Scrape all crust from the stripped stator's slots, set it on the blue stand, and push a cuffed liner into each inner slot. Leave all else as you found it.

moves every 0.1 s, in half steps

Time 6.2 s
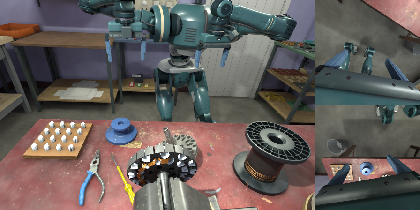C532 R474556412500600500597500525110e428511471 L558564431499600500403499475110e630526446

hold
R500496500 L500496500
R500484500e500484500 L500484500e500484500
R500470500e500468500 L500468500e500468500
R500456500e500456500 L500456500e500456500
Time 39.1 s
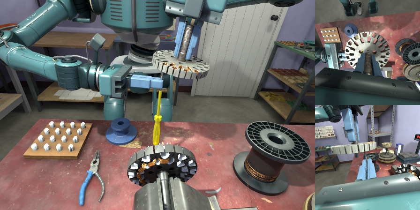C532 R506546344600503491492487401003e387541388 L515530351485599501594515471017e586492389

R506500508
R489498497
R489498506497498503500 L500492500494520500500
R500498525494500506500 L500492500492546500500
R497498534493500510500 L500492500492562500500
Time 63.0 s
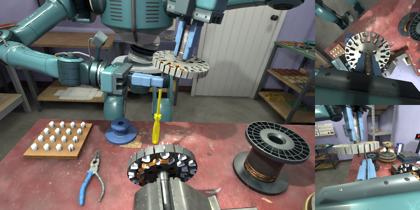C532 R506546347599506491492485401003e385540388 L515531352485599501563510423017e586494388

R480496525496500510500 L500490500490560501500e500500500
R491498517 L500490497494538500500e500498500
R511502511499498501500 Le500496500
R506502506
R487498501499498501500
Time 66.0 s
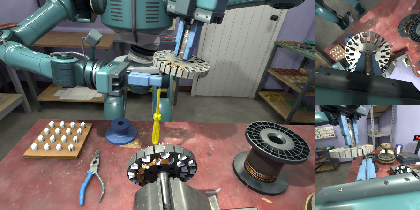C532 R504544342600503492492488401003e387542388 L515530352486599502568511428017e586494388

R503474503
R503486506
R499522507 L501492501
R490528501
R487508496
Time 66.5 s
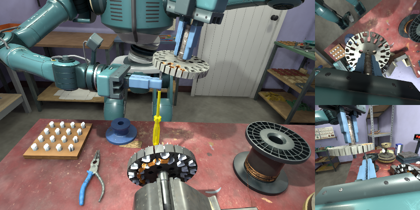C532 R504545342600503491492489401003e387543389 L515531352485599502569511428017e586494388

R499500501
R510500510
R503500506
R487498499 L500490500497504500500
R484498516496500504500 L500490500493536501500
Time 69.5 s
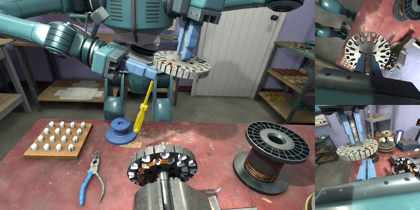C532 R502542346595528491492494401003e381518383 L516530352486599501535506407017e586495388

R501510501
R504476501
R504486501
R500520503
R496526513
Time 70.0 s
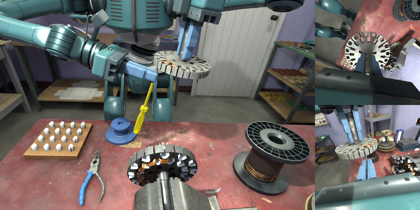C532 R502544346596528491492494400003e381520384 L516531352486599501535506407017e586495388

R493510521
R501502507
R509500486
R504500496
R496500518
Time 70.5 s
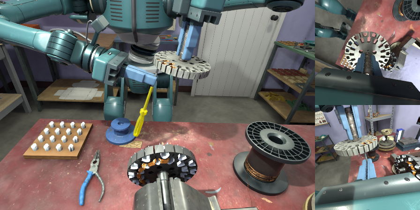C532 R501545347596528491492494400003e381521384 L516531351486599501535506407017e586495388

R499500510
R507500487504500499500 L496490501499498501500
R510498484523504492500 L497490500500492503500
R506496497540508486500 L497490503501486501500
R501496501530506490500
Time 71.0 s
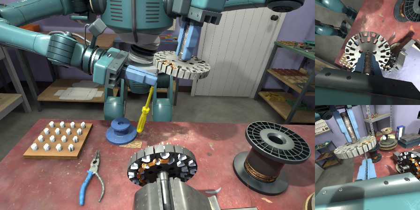C532 R502545347597524492490509401003e381524384 L516531351485599501540507409017e586495388

R500498500
R500498497501502499500 L499492501501500501500
L500492503
R499494499
R503480500
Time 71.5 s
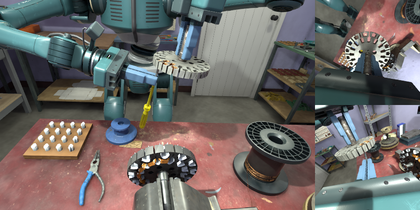C532 R502545347597523492489515402003e381525385 L515530351485599501542507410017e586495388

R506470500
R503498500
R496528499
R499510499
R501474501501500499500 L499490501499506501500
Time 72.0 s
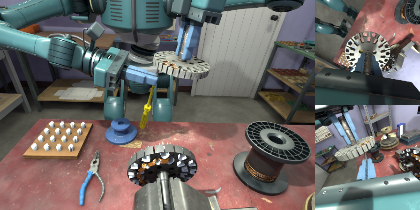C532 R502544347597523492489515402003e381525385 L515531351486599501542507410017e586495388

R499488513501500496500 L499488504496528501500
R490522524503502492500 L499490504494552500500e499500499
R490508530503502489500 L497490503493566501500e499500499
R496474533500502489500 L497490503493564501500e497502497
R499490521499502493500 L500490503496540501500e499500499
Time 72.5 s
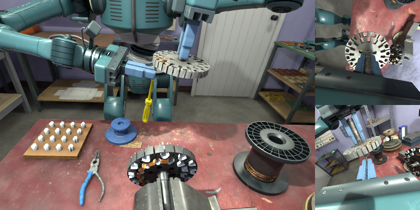C532 R501542353598516492489517402003e378528388 L515530351485599501502501400017e586496388

R496524507 L500492503499516501500
R497508500
R503472500
R504486501
R501522501
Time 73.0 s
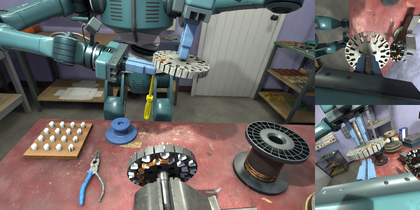C532 R501541354599515492489516402003e378529388 L515530352485599501495500400017e586496388

R492528500
R486508500
R499498501
R514500500
R506500500
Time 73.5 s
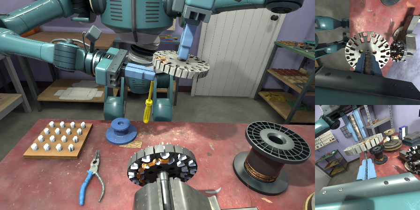C532 R501545354599515492489517402003e378532389 L515530352485599501495500400017e586496388

R487498496 L500492503500494500500
R496498482500500506500 L499490504506464500500
R514500466499500513500 L500490503510434499500
R510500462499498513500 L501490501510434499500
R494498469500500508500e510472484 L499492501507454501500
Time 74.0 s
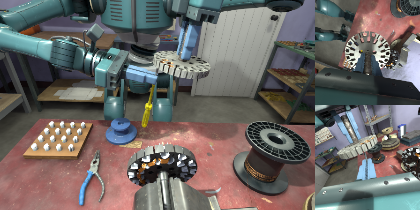C532 R502545348598521493490515402003e381528386 L516530351486599501532505405017e586495388

R500500486 L497490503504476501500
R513500501499502501500
R506500503
R490498496
R489498503
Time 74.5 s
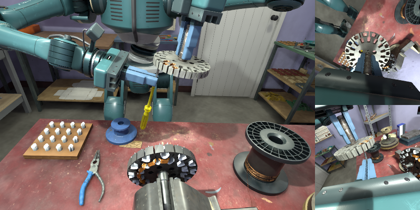C532 R502545346597522492489514402003e381526385 L516530351485599501543507410017e586495388

R499502516
R500512517
R500518508 L501490501499502501500
R508516503500500503500 L500490500497514500500
R521508504 L500492500497522500500
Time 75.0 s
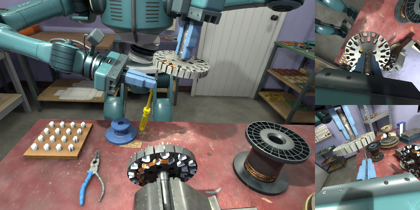C532 R502548348597523492488515402003e381527385 L515530352485599501538507408017e586495388

R517500503 L500492500497516500500
hold
R499498501 L500490503499502501500
L500490503
L500490503
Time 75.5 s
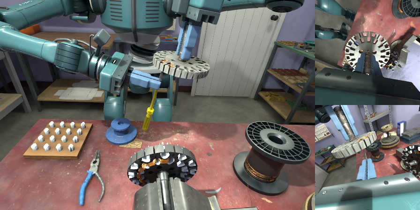C532 R504549348597524492488514402003e383526384 L515531352485599501531505405017e586496388

R501496501
R503484500
R506470500 L500490500500502500500
R510462499
R511466497
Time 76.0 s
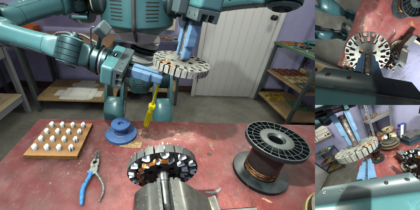C532 R505543348597524492488515402003e383522383 L515530351485599501530506405017e586496388

R506500497
R497530500
R497508500500500500500
R501474499
R497488497
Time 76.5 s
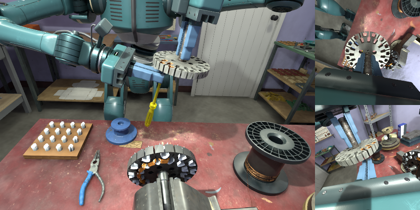C532 R506542347597524492489514402003e384521382 L515530351485599501530505405017e586496388

R490524499 L499490504500504500500
R491508508501502496500 L497492503497528500500
R500472520503502492500 L497490503493552501500
R501488527503502489500 L500490506492566503500e500502500
R496524527503500489500 L501492504493564501500e500500500
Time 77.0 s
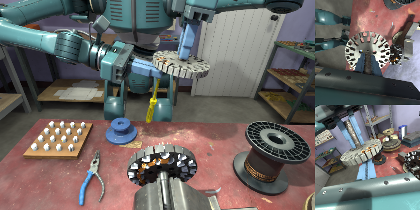C532 R505542351598519492489516402003e382525384 L516530352486599501501501400017e586496388

R493510516 L499492501496540501500
R494474506 L497490503499516501500
R496488501
R494524500
R496510499
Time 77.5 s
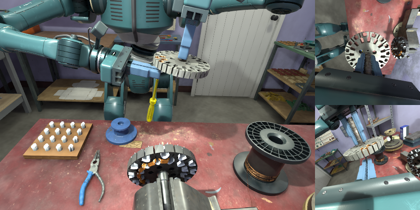C532 R504544353598516493490517402003e381529387 L515531352485599501483498401017e586497388

R503474497500502500500
R507488499
R506522500
R492528500
R482510499 L499490501
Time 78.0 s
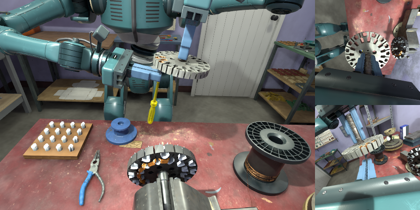C532 R504545353598516492489517402003e381530387 L515531352486599501483498401017e586497388

R496500499
R514502500
R506500500
R486498497 L500490503501496501500
R496500490500500503500 L499490504504474501500
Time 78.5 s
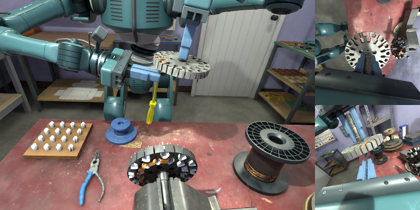C532 R503545352598516492489517402003e380530387 L515531351485599501484499401017e586497388

R517502483500500508500 L500490503507450499500
R516502473497500511500 L501490501508438500500
R499498470497500511500 L499490501508440500500
R499500484499500507500 L497490503506462500500
R513500501 L499490504503486500500
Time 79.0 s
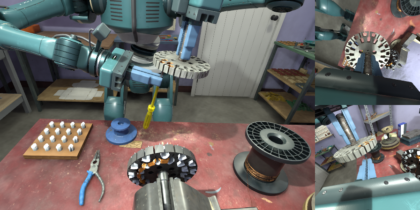C532 R505545347597523493489514402003e384525383 L515530351486599500530505405017e586495388

R506502503
R490498496496500501500 L499492504500504503500
R487496499479496507500 L497490503499520501500
R499496507462494513500 L499490501497532500500
R504498510470494510500 L500490503499526501500
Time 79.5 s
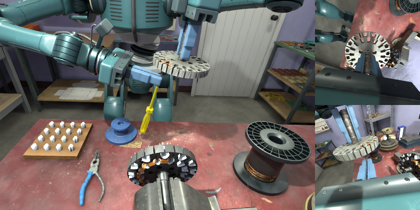C532 R505545347596527491491499400003e383522383 L515530352486599501520504402017e586496388

hold
R501500504499498501500
hold
hold
R506482503e506472492
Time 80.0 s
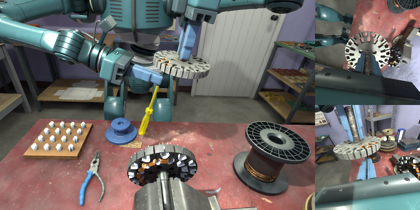C532 R505545348596528491492494400003e383521382 L516530352486599502515504401017e586496388

R507470501499500501500e504460490 Le501494501
R504496501e504488496
R500528503e500518503
R500510503e504506499
R504474501e503476494
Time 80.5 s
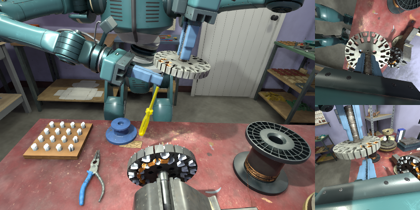C532 R505545348595528491492494400003e384519382 L516531352486599502516504401017e586496388

R503488503e503492497
R500524503
R500510508
R501474513
R500488514
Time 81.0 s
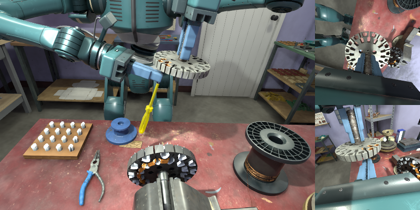C532 R505543349595528490492494401003e383517382 L516530352486599502515504401017e586496388

R497524508
R499510504
R506476503
R504486504
R500522506
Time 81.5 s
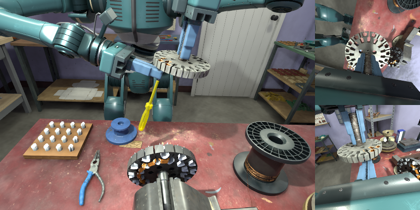C532 R505542349595529490492493401003e383516382 L516530352486599502515504401017e586496388

R500528494
R504512487
R503500503 L497490500
R499498518
R500498508
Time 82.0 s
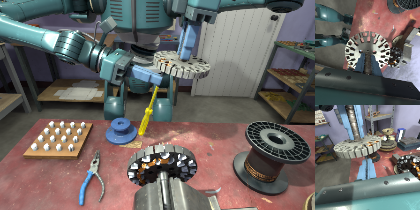C532 R505546349595528490492494401003e383520383 L516531352486599502515504401017e586496388

R507500490
R506500497
R500498517499498499500 L499490501497504503500
R500496523486496483500e490548518 L497490503497518503500
R503494514476492467500e497604534 L497490500494528503500
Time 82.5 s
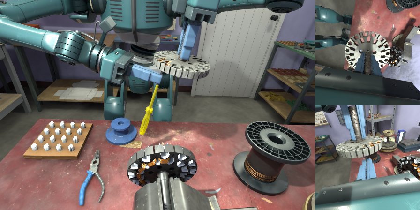C532 R505545350597524490492490401003e382524384 L516530352486599502510503401017e586496388

R501498504482494473500 L497492497496522501500
R500498503492498489500
hold
hold
R501480504
